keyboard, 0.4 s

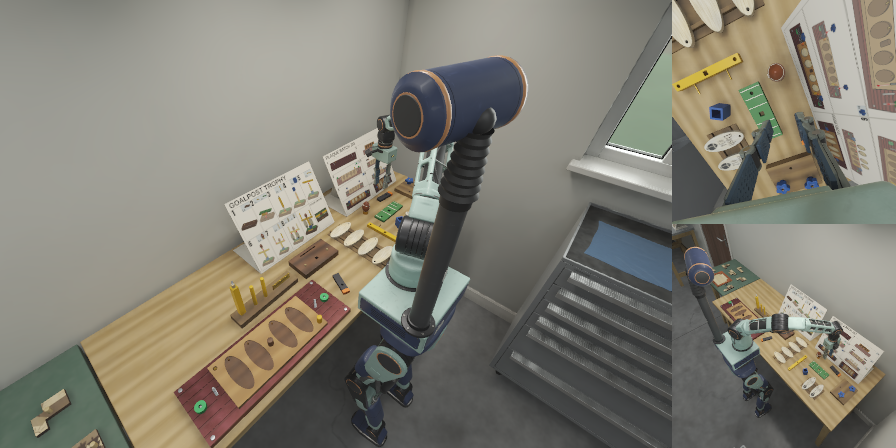R 211 798 1234, 1 100 0, -65 1 76, 42. Base. Camera 942, 0 65 76, 100 0 0

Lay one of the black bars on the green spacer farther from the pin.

> d40 f24 w64 q1
